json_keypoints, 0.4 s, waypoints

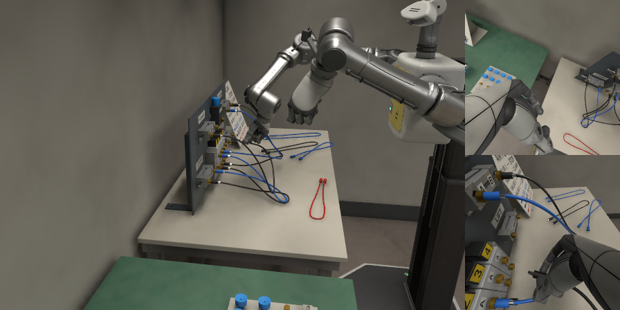R 692 -51 162, 56 15 -81, -27 -90 -35, 0, tips 18 38 121, 19 60 123, 7 48 68, -11 47 60. L 458 504 463, -13 -74 -66, -60 -48 64, 13, tips 16 -31 122, 18 -71 123, 7 -47 80, -11 -43 71. Base. Camera 471 1555 759, 16 -91 -37, -99 -17 0
{"right": {"points": [624.7, -69.0, 259.9, 695.2, -42.0, 166.0, 689.8, -60.1, 158.9], "thumb": [17.6, 37.8, 121.5], "index": [19.2, 60.0, 122.8], "middle": [7.0, 48.5, 67.6], "ring": [-10.8, 47.0, 60.2]}, "left": {"points": [473.6, 592.5, 542.6, 448.7, 496.4, 473.3, 468.2, 511.9, 452.4], "thumb": [16.4, -30.5, 122.2], "index": [18.0, -71.2, 123.5], "middle": [6.9, -47.3, 80.1], "ring": [-10.8, -43.3, 71.1]}, "base": [0.0, 0.0, 0.000]}

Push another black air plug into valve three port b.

{"right": {"points": [673.5, -96.7, 192.2, 733.8, -44.8, 101.7, 733.5, -63.3, 93.2], "thumb": [20.6, 64.9, 108.5], "index": [25.3, 35.3, 105.1], "middle": [6.9, 48.5, 67.7], "ring": [-10.8, 46.9, 60.3]}, "left": {"points": [472.3, 593.2, 542.4, 448.3, 497.1, 472.7, 467.6, 512.7, 452.1], "thumb": [16.6, -30.1, 122.2], "index": [18.0, -71.0, 123.5], "middle": [6.9, -46.7, 80.0], "ring": [-10.7, -43.3, 71.2]}, "base": [0.1, 0.9, 0.000]}
